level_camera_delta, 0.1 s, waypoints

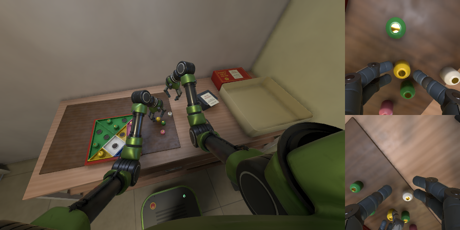R 2 594 594, 0 100 0, 93 0 -36, 33, tips 0 -25 145, 12 24 147, -12 25 147. L -96 667 476, 0 100 0, 83 -1 55, 32, tips 0 25 146, 12 -24 147, -12 -24 146. Base. Camera 714, 0 80 60, 100 0 0

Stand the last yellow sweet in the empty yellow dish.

R501500500500500500501t500500500i500499500m500500500 L500511499500499501501t500499500i500501500m500499501 B500499500
